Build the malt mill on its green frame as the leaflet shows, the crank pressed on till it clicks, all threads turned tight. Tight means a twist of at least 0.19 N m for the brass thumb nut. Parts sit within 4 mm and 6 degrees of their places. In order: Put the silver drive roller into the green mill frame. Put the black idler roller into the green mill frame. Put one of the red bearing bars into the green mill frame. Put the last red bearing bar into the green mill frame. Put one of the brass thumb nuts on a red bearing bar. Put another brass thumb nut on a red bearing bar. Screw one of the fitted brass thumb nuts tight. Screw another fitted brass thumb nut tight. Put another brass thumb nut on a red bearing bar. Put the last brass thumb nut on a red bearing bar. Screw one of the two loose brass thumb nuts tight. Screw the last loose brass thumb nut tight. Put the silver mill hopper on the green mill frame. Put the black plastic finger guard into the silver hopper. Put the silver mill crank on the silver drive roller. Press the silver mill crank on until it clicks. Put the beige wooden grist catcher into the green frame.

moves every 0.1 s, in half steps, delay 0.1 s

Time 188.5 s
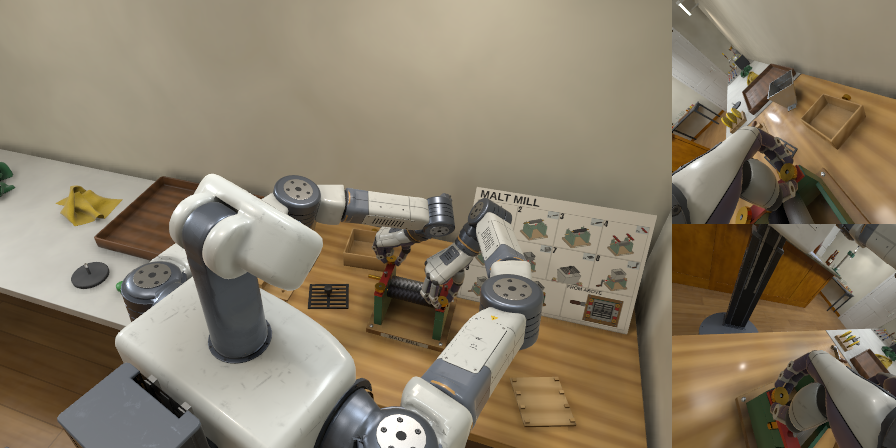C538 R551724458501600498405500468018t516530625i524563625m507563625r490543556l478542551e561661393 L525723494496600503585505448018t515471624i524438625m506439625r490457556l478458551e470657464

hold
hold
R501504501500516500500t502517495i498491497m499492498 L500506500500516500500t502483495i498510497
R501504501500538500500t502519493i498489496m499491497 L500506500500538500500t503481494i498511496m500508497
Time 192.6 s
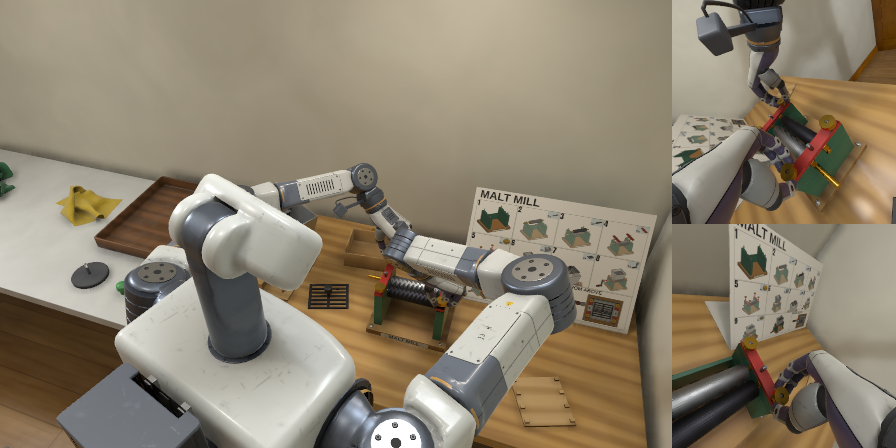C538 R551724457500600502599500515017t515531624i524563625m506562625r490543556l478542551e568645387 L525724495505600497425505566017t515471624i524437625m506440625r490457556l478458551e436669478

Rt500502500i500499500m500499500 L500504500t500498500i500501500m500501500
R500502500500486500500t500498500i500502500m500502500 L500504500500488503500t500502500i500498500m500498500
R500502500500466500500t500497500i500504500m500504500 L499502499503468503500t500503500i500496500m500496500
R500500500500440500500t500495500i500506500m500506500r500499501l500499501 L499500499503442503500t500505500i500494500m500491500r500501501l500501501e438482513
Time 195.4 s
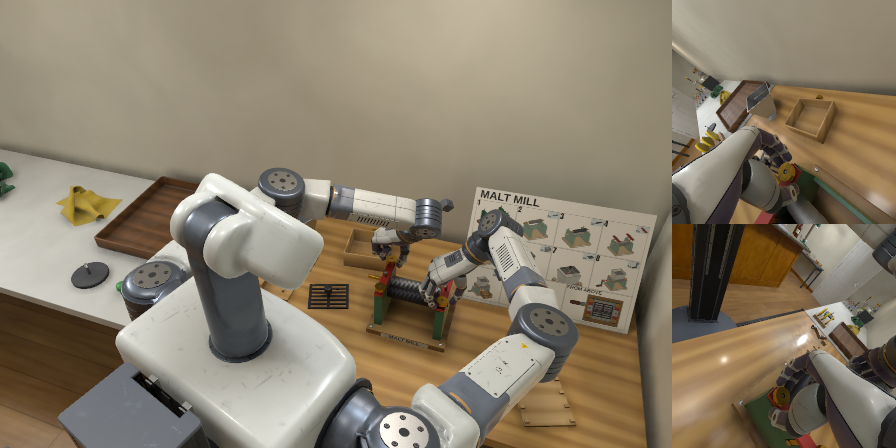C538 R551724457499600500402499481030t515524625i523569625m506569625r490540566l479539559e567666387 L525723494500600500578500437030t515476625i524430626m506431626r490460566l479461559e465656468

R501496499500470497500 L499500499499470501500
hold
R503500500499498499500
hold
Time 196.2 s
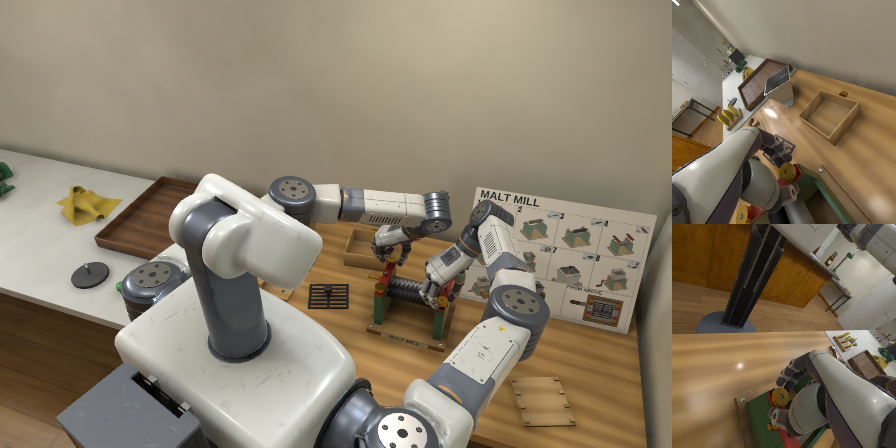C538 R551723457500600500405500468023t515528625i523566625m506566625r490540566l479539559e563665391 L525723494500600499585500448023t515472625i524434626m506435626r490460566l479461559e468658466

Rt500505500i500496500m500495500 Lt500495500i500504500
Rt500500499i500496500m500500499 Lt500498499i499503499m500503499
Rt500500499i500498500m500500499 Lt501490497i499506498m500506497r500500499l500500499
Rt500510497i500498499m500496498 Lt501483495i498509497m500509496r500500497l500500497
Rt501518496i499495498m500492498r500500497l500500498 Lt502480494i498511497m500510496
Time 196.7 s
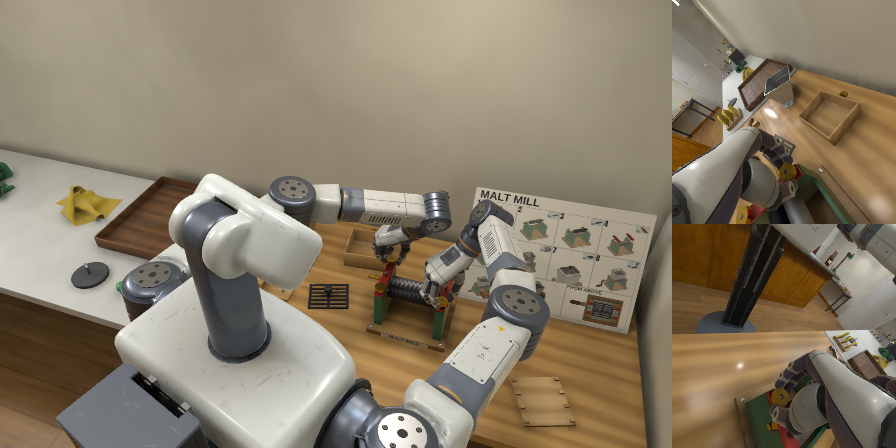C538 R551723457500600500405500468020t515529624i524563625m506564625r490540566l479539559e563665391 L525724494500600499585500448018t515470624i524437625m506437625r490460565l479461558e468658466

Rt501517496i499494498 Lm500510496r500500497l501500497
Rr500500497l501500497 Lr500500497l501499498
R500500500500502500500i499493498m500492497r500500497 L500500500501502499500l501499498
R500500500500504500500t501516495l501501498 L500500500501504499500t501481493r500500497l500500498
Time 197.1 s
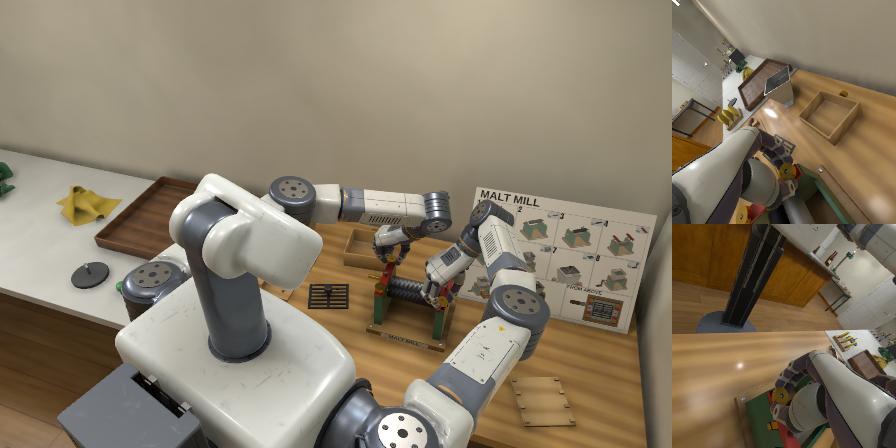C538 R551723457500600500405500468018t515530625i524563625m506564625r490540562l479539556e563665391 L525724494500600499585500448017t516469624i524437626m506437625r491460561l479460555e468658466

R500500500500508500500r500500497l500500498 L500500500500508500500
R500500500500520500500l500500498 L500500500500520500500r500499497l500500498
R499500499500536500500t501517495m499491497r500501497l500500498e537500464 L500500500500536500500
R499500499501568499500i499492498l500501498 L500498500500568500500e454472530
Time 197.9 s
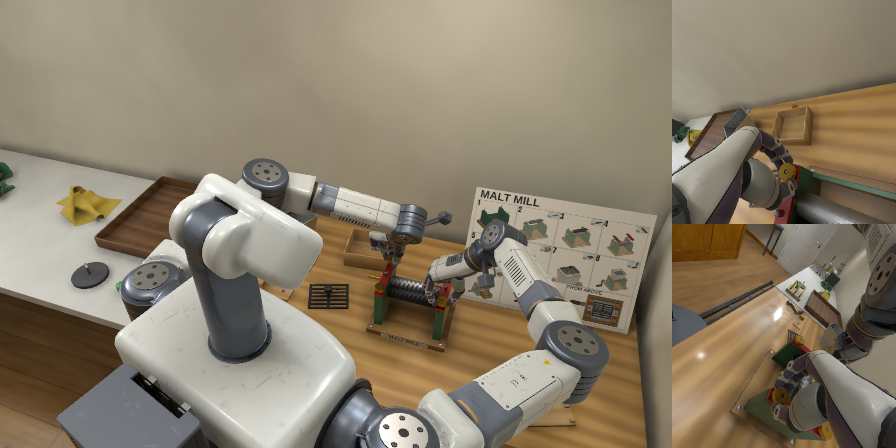C538 R551723457501600500414501552017t514531624i524563625m506563625r490541557l478541552e581666368 L525724494499600500515500401017t515469624i524437626m506437625r490458556l478459552e449650476

R500500500501586501500r499502499 L499498499500586500500
R500500500501578501500e520452469 L500498500499576499500
R499500499500574500500 L500498500499570499500
R499500499500570500500 L500498500500568497500e446490510
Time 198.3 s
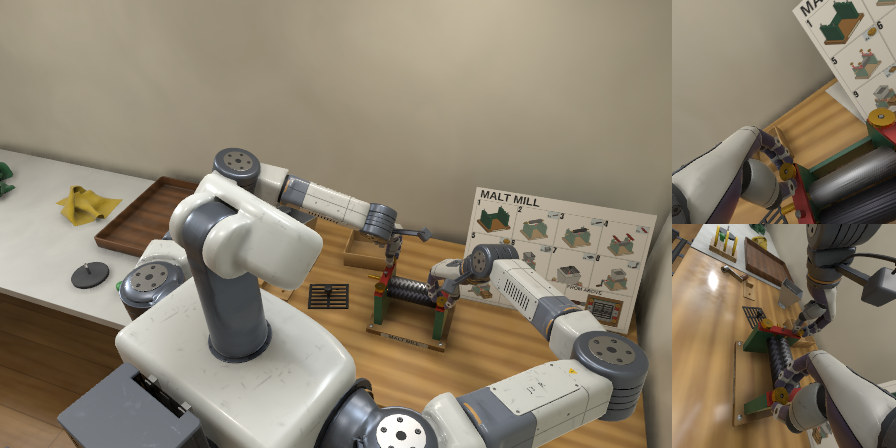C538 R551723457500600500457500590017t515531624i524563625m506563625r490543556l478542551e586656360 L524724494499600500458499409017t515469624i524437626m506437625r490457556l478458551e436648480

R499500499500566500500e501458504 L499498499501564499500
R500500500500566500500 L499498499500564500500
R500500500500564500500 L500498500500564500500e472482502
R500500500500566500500 L500498500500564500500
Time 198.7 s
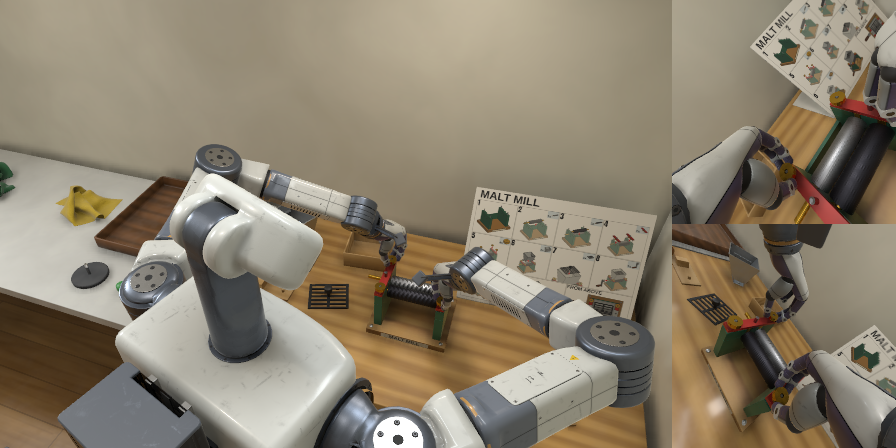C538 R551723457500600500501500600017t515531624i524563625m506563625r490543556l478542551e586651361 L524724494499600500422500437017t515469624i524437626m506437625r490457556l478458551e428645481

R500500500500566500500 L499498499499564501500
R500500500500564500500 L499500499499562501500
R499500501500562500500 L500498500499562499500
R500500500500562500500e478508541 L500498500500560497500
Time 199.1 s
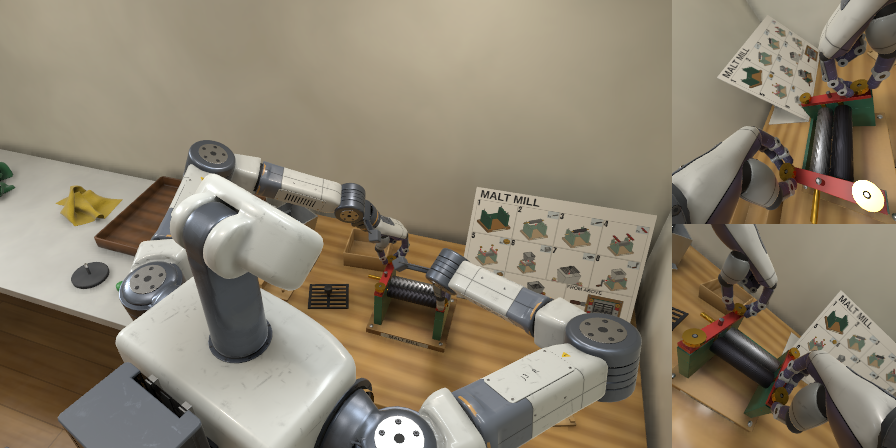C538 R551723457500600500545500589017t515531624i524563625m506563625r490543556l478542551e584654366 L524724494499600500403499477017t515469624i524437626m506437626r490457556l478458551e425645481

R500500500500562500500e487500527 L500498500501560499500e489566503
R499500501500562500500 L500498500500564500500e499584499
R499500501500572500500 L500498500500574500500e517596492
R499500501500584500500 L501498501501586501500e544590482
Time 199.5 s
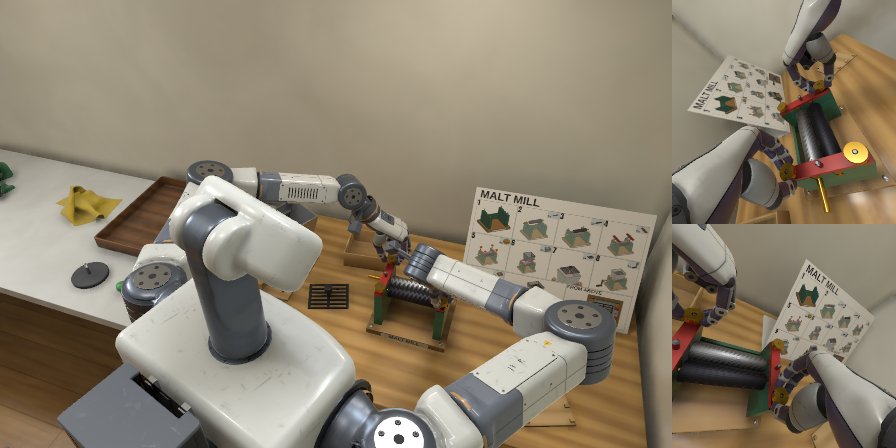C538 R551723457500600500580500559017t515531624i524563625m506563625r490543556l478542551e578655375 L525724495500600500403500523017t516469624i524437626m506437626r490457556l478458551e425661481

R500500500499580499500t503519494m500489495 L500498500501580499500e561568483
R500500500497562500500 L500498500500562500500
R500498500499538501500 L500498500500540500500
R499498499500516500500
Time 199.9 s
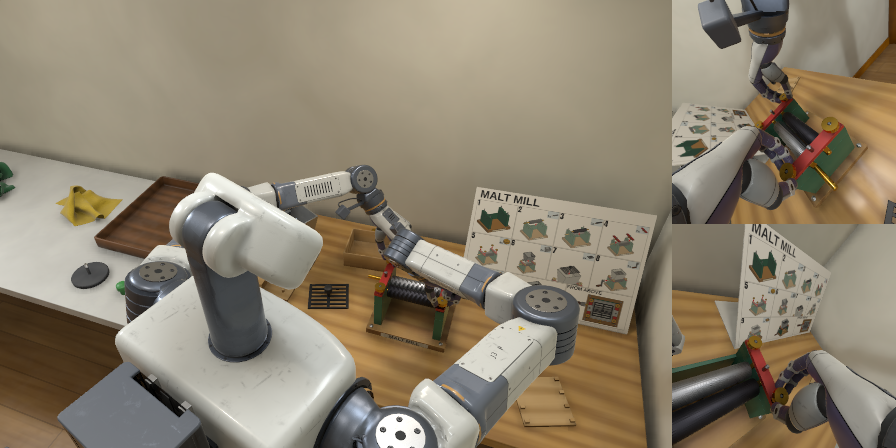C538 R551723457500600500598500518017t515531624i524563625m506563625r490543556l478542551e571659384 L525724495500600500423500563017t516469624i524437626m506437625r490457556l478458551e436669478

hold
hold
hold
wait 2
L497496500
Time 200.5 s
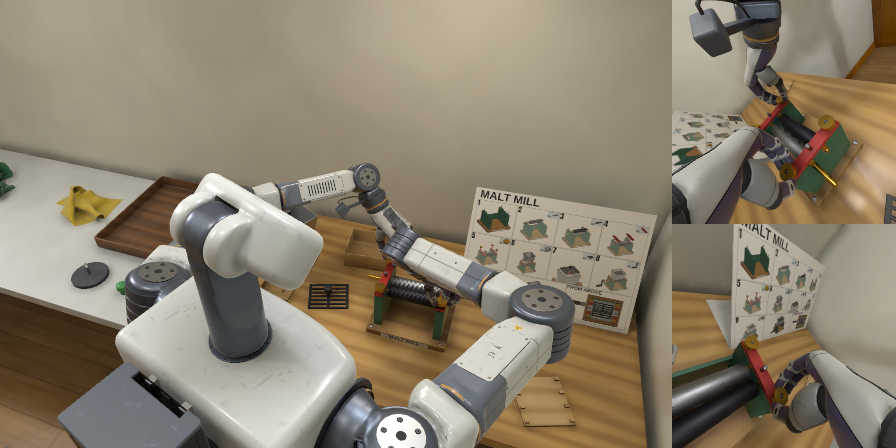C538 R551723457500600500599500517017t516531624i524563625m506563625r490543556l478542551e570659385 L525724495500600500424500565017t516469624i524437626m506437626r490457556l478458551e436669478

R497498500 Lt500481494i499511496
hold
hold
R499498499500502500500t501510498i499495499m500494498 L499496501500502500500t501490497i499505498m500505498
Rt500499500i500499500m500499500 Lt501500500i499500500m500501500
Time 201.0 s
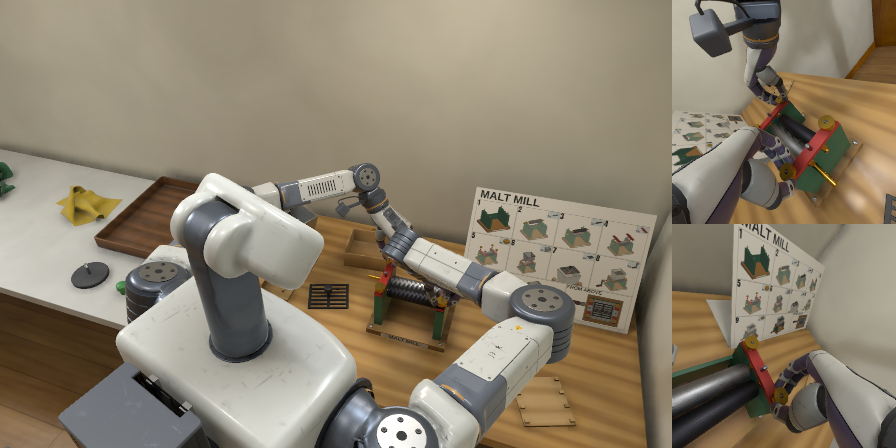C538 R551723457500600500599500517017t516531624i524563625m506563625r490543556l478542551e570659385 L525724495500600500424500565017t514469624i525437625m506437626r490457556l478458551e436669478

R497498500500488500500t500498500i500502500m500502500 L499496499500488500500t501502500i499498500m500498500
R497500500500468500500t500496500i500504500m500504500 L499496499500468500500t500504500i499496500m500496500
R499500499500442500500t500494500i500506500m500505500r500499502l500499501 L497498500500442500500t500506500i499494500m500494499r500501502l500501501
R501500499500422500500t500496500i500506500m500505500r501497503l500500503 L497500500500422500500t500505500r500504504l501503503
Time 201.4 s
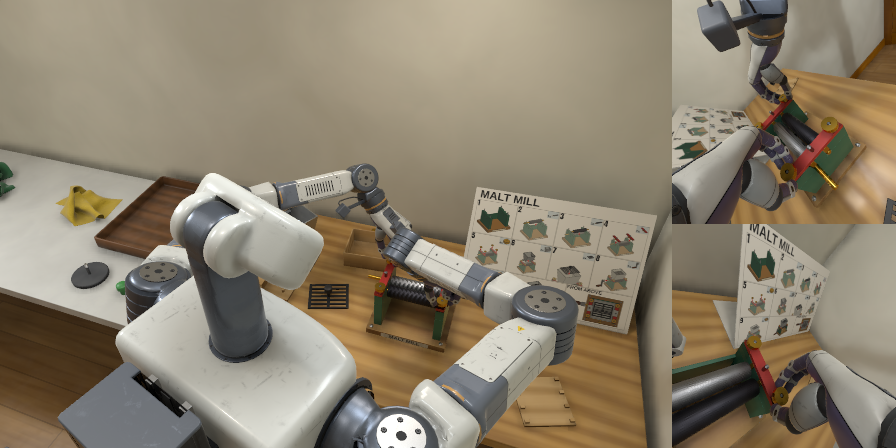C538 R550723457500600500595500530024t515527625i524567625m506567626r490543556l478542551e574658381 L524723495500600500415500553024t515472624i524433626m507434626r490457556l478458551e430669479

R501500499500412500500i500502500r500499505l500499503e546480439 L499500499500414500500t500502500i500498500m500498500r500501505l500501504
R501500499500416500500m500501500r500499503l501498506 L501500496499416499500r500501503l500501503
R501498499501420501500m500499500r500500502 L501500496499418499500r500499505l500499504
R503500500500422503500r500501504l500500503e531488445 L500500497499420499500
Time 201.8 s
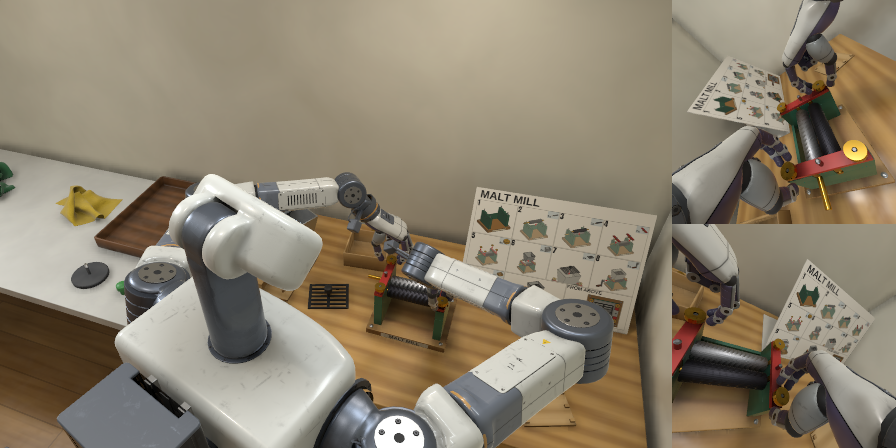C538 R550723457501600499562500579031t515524625i524570625m506570626r490541561l478540556e582655369 L524723494500600500400500497030t515476624i524430626m507430626r490459561l478460555e420666480

R503500500499418501500r500500504l500500502 L500500500500418500500
R503500500500418500500r500500503e518470466 L501500501500416500500r500500502l500500501
R501502499501420501500 L503500500500420500500
R503500500501428501500r500499501l501500501 L503500500500426500500r500501501l500501501
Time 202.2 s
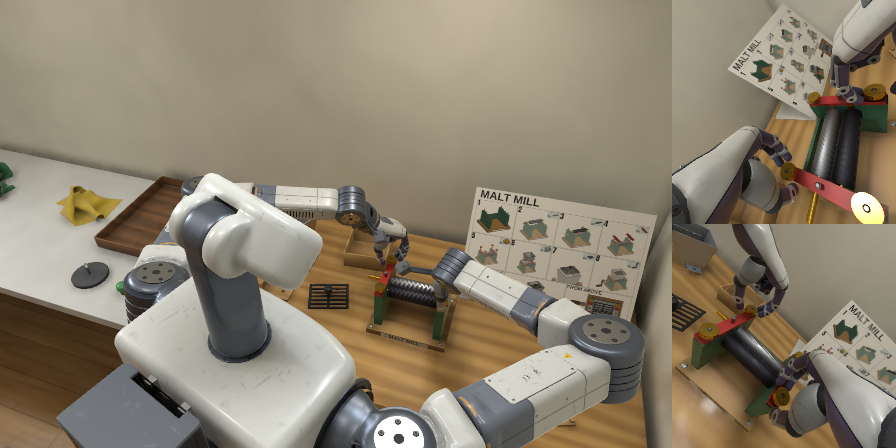C538 R550723457501600499508501600030t515524625i524570625m506569626r490541565l478539559e586650362 L524723494500600500418500443030t515476624i524430626m507430626r490459565l478460558e422665480

R504500501501434501500 L501500501500432500500i500501500r500501501
R503498503500436500500r500499501 L500500500500434500500
R500498503500434500500r500500501e499540501 L500500500500432500500l501500501
R499500501500428500500e493576507 L501502499500430500500
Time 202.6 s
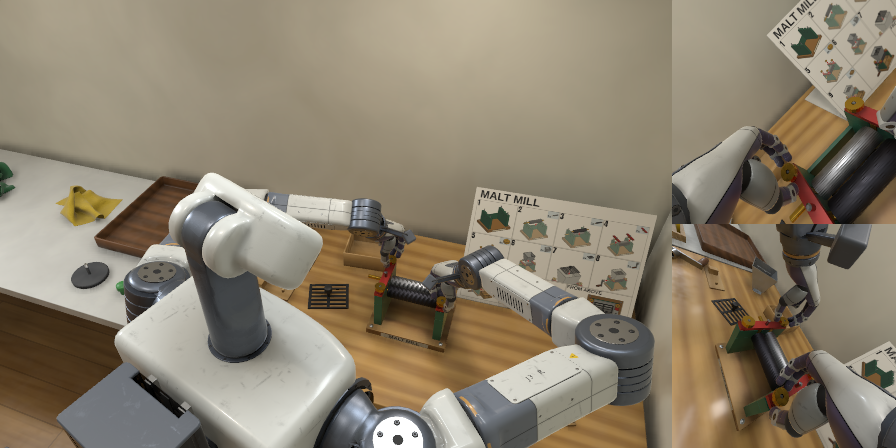C538 R551723457501600500462501592030t515524625i524570625m506569626r490540566l479539560e586653361 L524723494500600500454500411030t515476624i524431626m507430626r490460566l478461559e431668479

R501502499500424500500 L503502500500426500500
R503502497500418500500 L501502501499420501500
R501500501500406500500 L501500501499406501500e584512472
R499502501500394500500 L500500500499396501500
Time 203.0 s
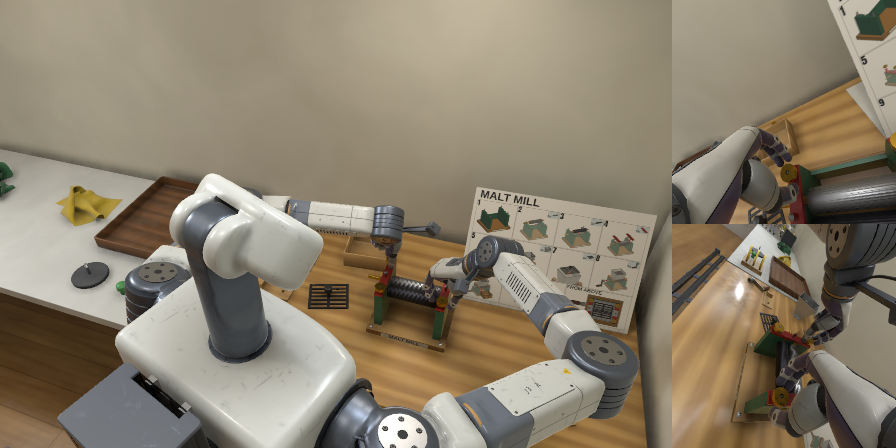C538 R551723457501600500418501558030t515524625i524570625m506569626r490540566l479539560e581665368 L524723494501600500508500400030t515476624i524431626m507430626r490460566l479460559e445671475

R500502503500386500500 L503502500499388501500e600500457
R499500501500386500500 L501504499499388501500e596472458
R499498501500414500500 L500500500501414501500e573460469
R499498499499444499500 L499496501501444501500e546466478
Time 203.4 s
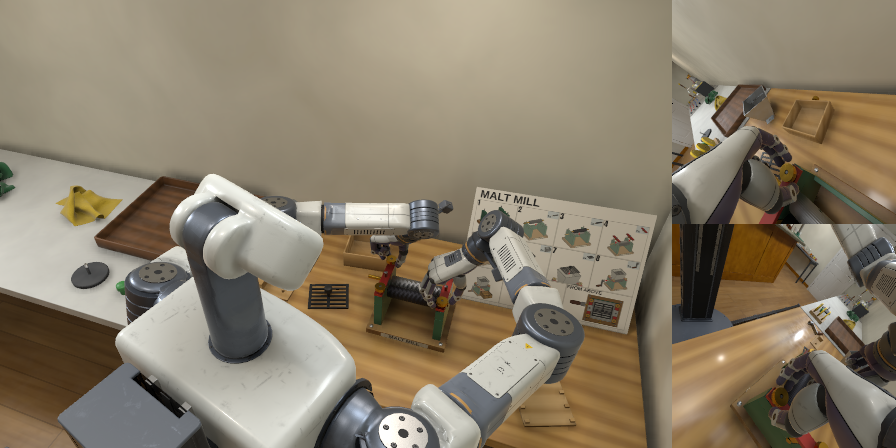C538 R551723457499600501401499485030t515524625i524570625m506569626r490540566l479539560e567665387 L525723494500600500575500434030t515475624i524431626m507430626r490460566l479460559e464668467

R501498499500474497500 L499498499500474500500
R501498501500490497500
hold
hold
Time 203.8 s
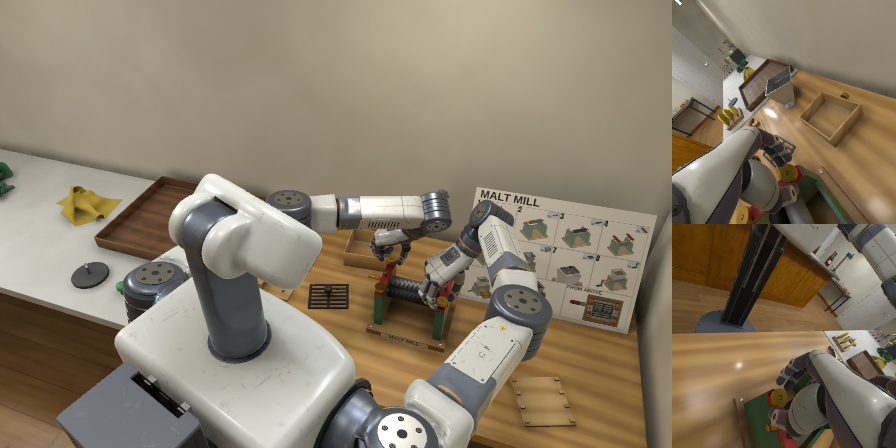C538 R551723457500600500405500467030t515524625i524570625m506569626r490540566l479539560e563664391 L525723494500600500586500449030t515475624i524431626m507430626r490460566l479460559e466666466

hold
hold
R501502499 L500502500
R503502500
hold
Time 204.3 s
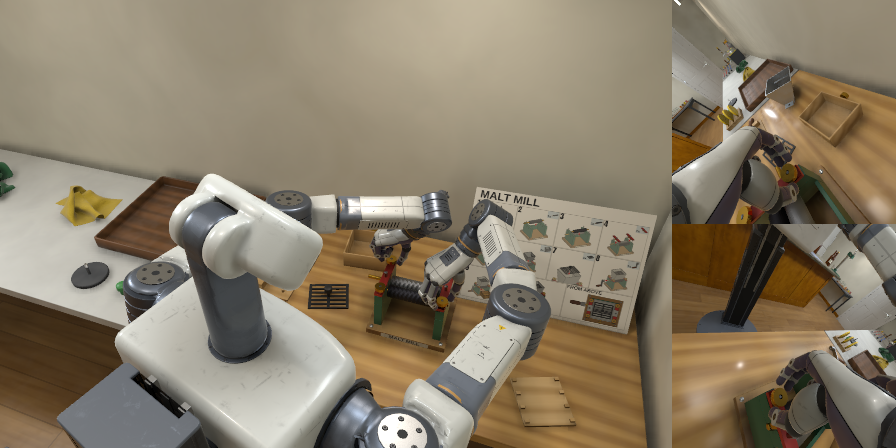C538 R551723457500600500405500468030t515524625i524570625m506569626r490540566l479539560e563664391 L525723494500600500586500448030t515475624i524431626m507430626r490460566l479460559e466666466

hold
Rt500502500i500498500m500498500 Lt500499500i500502500m500502500
Rt500506500i500495500m500494500 Lt500495500i500506500m500506500
Ri500495500
Rt500505500i500494500m500494500 Lt500496500i500506500m500506500
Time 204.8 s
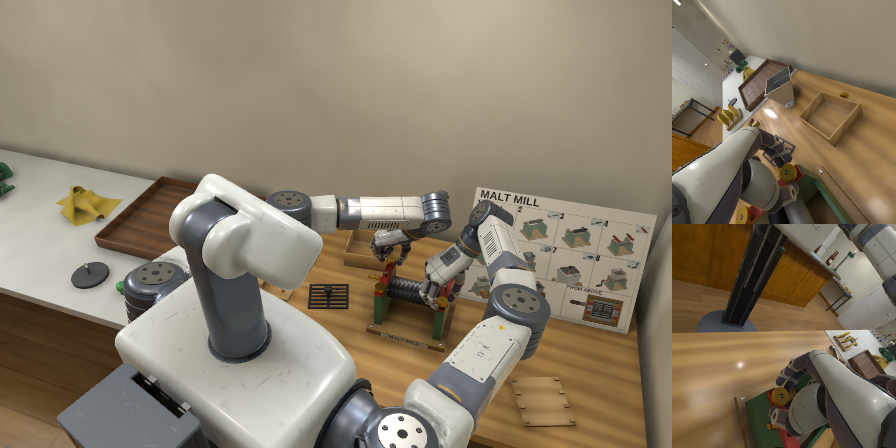C538 R551723457500600500405500468024t515528625i524567626m506566626r490540566l479539560e563664391 L525723494500600500586500448024t515473624i524435626m507434626r490460566l479460559e466666466

Rt499500500i500494500m500499500 Lt500501500i500506500m500506500
Rt500502499i499499500m500498499 Lt500499499i500502499m500502499
Rt500511497i499496499m500495498r500500499l500500499 Lt501491498i499505498m500504498r500500499l500500499
Rt501518494i498494497m500492496r500500497l500500497 Lt502482495i498507497m499506496r500500497l500500497
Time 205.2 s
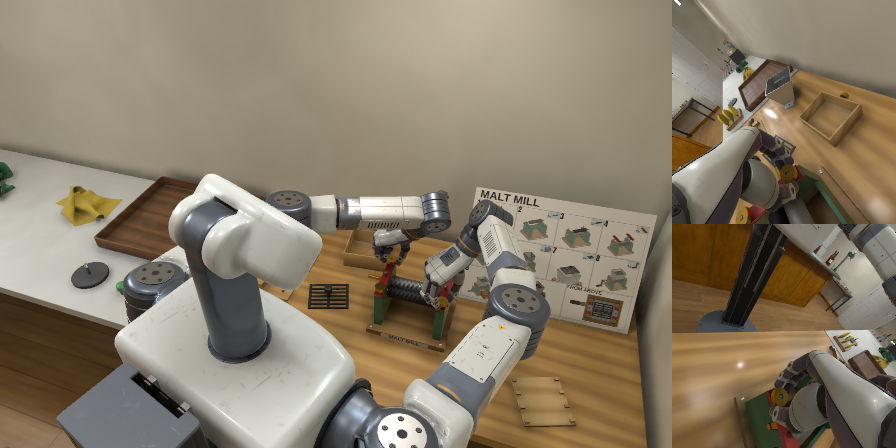C538 R551723457500600500405500468021t515528625i524564626m506564626r490540566l479539560e563664391 L524723494500600500586500448020t515473624i524438626m507438626r490460566l479460559e466666466

Rt501516495m500493497l501500497 Lt502479494i498510497m499509496
Rt501515496i499492498m499492497r500500497 Lr500500497
R500500500500502500500i499492498r500500497l501501497 L500500500500502500500i498511497r500500497l501499498e501492501
R500500500500504500500t501515496 L500500500500504500500m500509496l501499498e499484504
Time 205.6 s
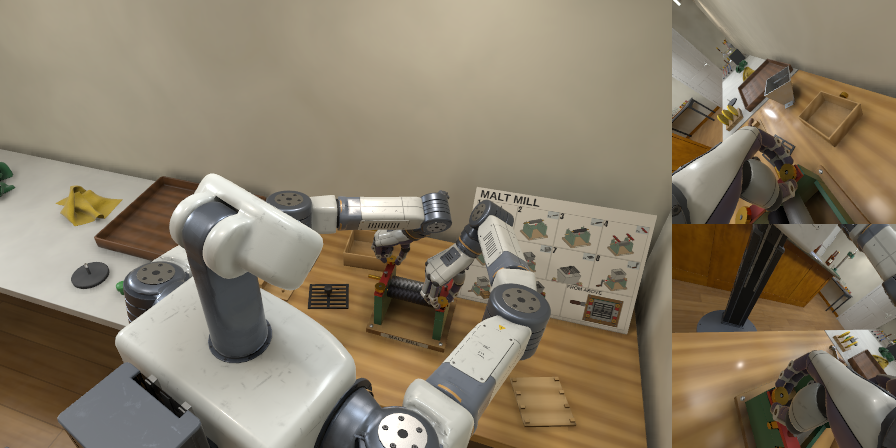C538 R551724458500600500405500468018t515530624i524564626m506563625r490540563l479539557e563664391 L525723494500600500585500448017t515470624i524438626m506438625r490460563l479460557e466665466

R500500500500506500500t501516495m500492497r500500497l500500498 L500500500500506500500r500500497l501499498e497482506
R500500500500516500500r500500497l500500498 L500500500500516500500r500500497l500500498
R500500500500530500500l500500498 L500500500500530500500
R500500500500558500500t501514496m500493498r500501497l500501498 L501498501500556500500r500499497l500500498
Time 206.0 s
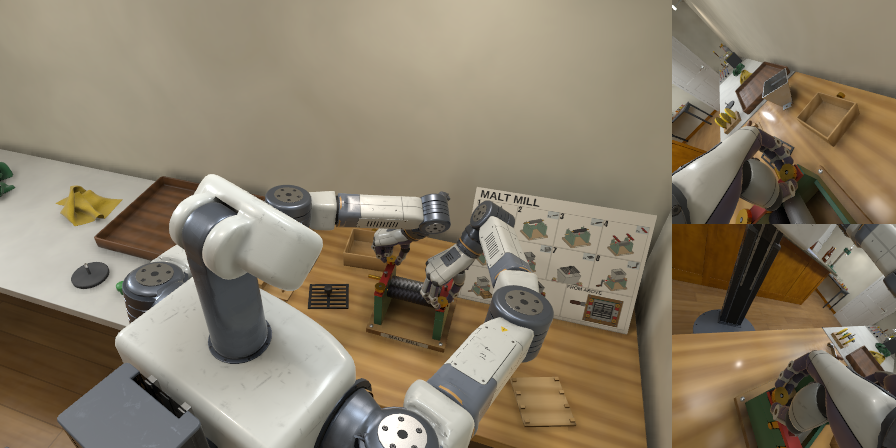C538 R551724457500600500403500476018t515531624i524563625m506563625r490540559l479540554e566665387 L525723494500600500581500441017t515470624i524438626m506438625r491460559l479459554e464663468

R500500500500590500500e572508414 L501500501500590500500
R500500497501608499500 L501498501500608500500
R499500499500612500500t502515496m500492497r499501499l500501499e567488402 L500500500500612500500r499499499l500499499
R500500500501604501500t503518494i498491497m500491496e551472420 L501500501500602500500
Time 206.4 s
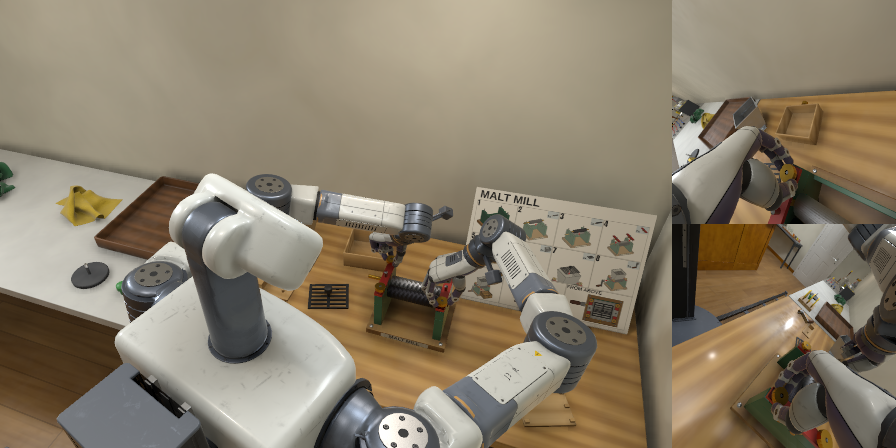C538 R551724457501600500408501538018t514531624i524563625m506563626r490541557l479541552e581665369 L525723494500600500530500404017t515470624i524438626m506438625r491459557l479459552e448659476

R500500500501588501500t503520494i498490497m500490496r500502499l500501499e535458444 L501498501499586499500
R500500500501576501500 L501498501499576499500t501481494r500498499
R500500500501572501500 L501498501500572500500
R500500500500568500500t504520493e507452490 L501498501501568499500
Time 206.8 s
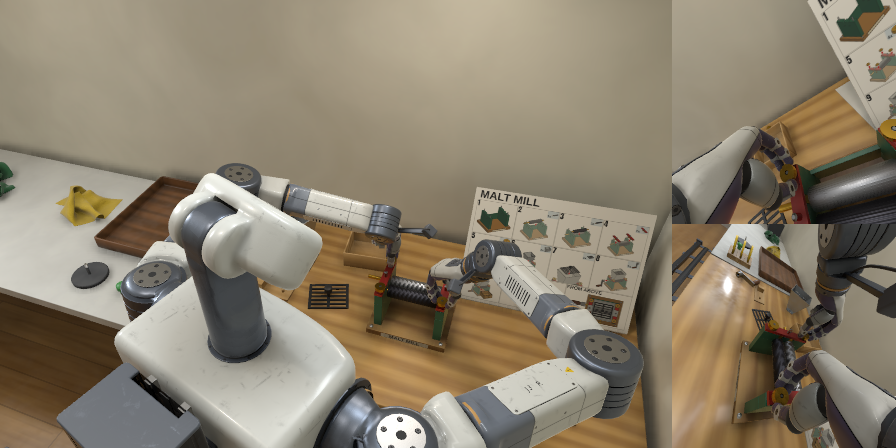C538 R551724457500600500447501585017t514531624i524563625m506563625r490543556l478542551e586657360 L525724494500600500469500405017t515470624i524438626m506438625r490457556l478458551e434657480

R500500500500566500500e501450504 L501498501501564499500
R500500500500564500500 L500498500499562499500
R499500499500564500500 L501498499500562500500
R500500500500568500500 L503498500500566500500
